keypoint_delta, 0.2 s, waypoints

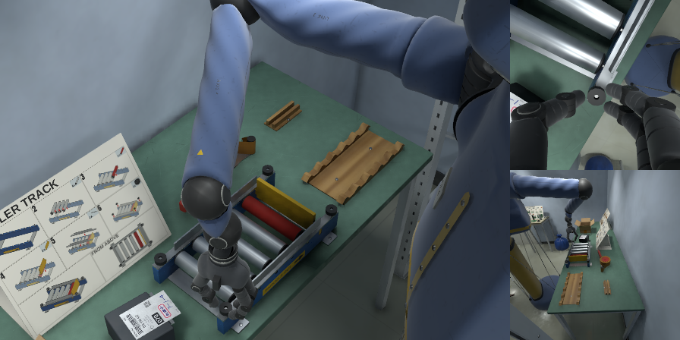R -58 1362 905, -1 100 1, 95 1 -31, 29, tips 0 -26 176, 15 25 178, -15 25 178. Base. Camera 1460, 0 72 70, 100 -1 0

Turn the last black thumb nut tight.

R500500500503501480498500519t500501500i500499500m500500500 B500500500
